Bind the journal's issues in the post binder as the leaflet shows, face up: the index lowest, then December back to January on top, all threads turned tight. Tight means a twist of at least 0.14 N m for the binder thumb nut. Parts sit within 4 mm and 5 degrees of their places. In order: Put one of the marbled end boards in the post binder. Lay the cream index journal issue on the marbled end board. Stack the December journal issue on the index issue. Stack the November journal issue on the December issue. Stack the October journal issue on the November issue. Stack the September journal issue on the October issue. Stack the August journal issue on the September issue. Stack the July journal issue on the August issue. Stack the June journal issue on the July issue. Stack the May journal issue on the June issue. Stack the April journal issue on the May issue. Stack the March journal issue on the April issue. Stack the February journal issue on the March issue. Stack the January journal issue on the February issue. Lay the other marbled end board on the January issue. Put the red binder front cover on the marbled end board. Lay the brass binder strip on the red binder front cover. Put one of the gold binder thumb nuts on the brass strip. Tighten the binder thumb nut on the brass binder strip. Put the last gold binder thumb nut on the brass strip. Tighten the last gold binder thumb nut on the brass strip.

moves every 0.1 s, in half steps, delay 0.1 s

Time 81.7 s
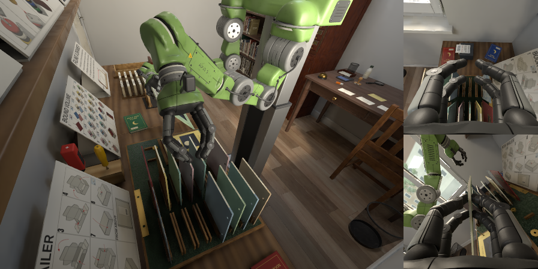C542 R461605430539500408437573474000t518492645i518506646m482507646r482493646e511610508 L500571313528569434408500461014t518515647i518485647m482485647r482515647e534572392

R512620527525498439500
R517616514526498440500
R519612509525500443500
R516598506524500450500
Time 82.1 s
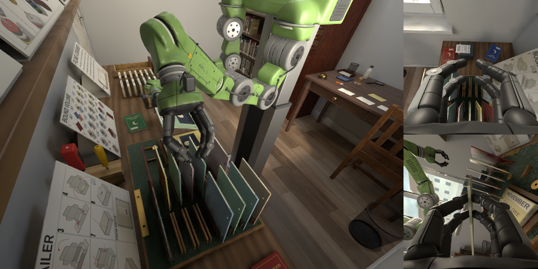C542 R463630435540499408476596489000t518492645i518506646m482507646r482493646e512612510 L500571313528569434408500461014t518515647i518485647m482485647r482515647e534572392

R511572506516500462500
R509544505510500478500
R506520504506500489500
R503504501503500497500
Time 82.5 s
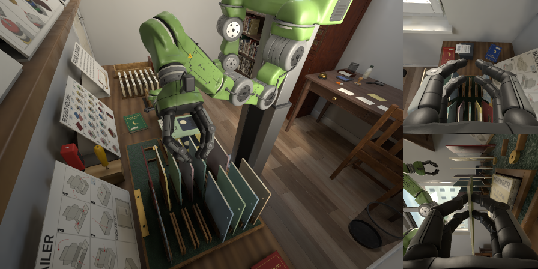C542 R465644436540499408500600499000t518492646i518506646m482507646r482493646e510615510 L500571313528569434408500461014t518515647i518485647m482485647r482515647e534572392

hold
hold
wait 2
R502498499 L502500499
hold
